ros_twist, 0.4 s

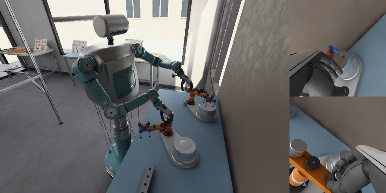R 449 20 182, 0 0 -100, 100 6 0, 19, tips 15 29 124, 21 63 125, 4 63 125. L 449 390 254, 0 0 -100, -98 -21 0, 31, tips 15 -24 124, 22 -70 126, 4 -70 125. Base. Camera 761 -677 852, -49 70 -53, 83 56 -3

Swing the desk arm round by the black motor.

right_twist: {linear: {x: 0.021, y: 0.002, z: 0.001}, angular: {x: 0.00, y: 0.01, z: 0.35}}
right_gripper: {position: 0.005}
right_thumb: {thumb_x: -0.002, thumb_y: -0.007, thumb_z: 0.001}
right_index: {index_x: -0.001, index_y: 0.003, index_z: 0.000}
right_middle: {middle_x: 0.000, middle_y: 0.000, middle_z: 0.000}
left_twist: {linear: {x: 0.000, y: 0.000, z: 0.000}, angular: {x: 0.00, y: 0.00, z: 0.00}}
left_gripper: {position: 0.031}
left_thumb: {thumb_x: 0.000, thumb_y: 0.000, thumb_z: 0.000}
left_index: {index_x: 0.000, index_y: 0.000, index_z: 0.000}
left_middle: {middle_x: 0.000, middle_y: 0.000, middle_z: 0.000}
cmd_vel: {linear: {x: 0.000, y: 0.000}, angular: {z: 0.000}}
